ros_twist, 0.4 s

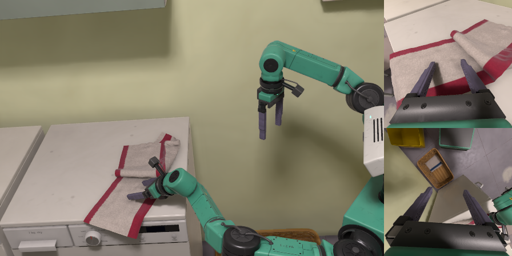R 445 -66 1054, 0 0 -100, 0 100 0, 80. L 758 242 865, 85 7 -53, 9 -100 0, 65. Camera -108 875 1799, 57 -60 -56, -76 -64 -8

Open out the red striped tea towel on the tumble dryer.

right_twist: {linear: {x: 0.000, y: 0.001, z: 0.000}, angular: {x: 0.00, y: 0.00, z: 0.00}}
right_gripper: {position: 0.080}
left_twist: {linear: {x: -0.105, y: 0.062, z: 0.001}, angular: {x: -0.06, y: 0.29, z: 0.37}}
left_gripper: {position: 0.065}
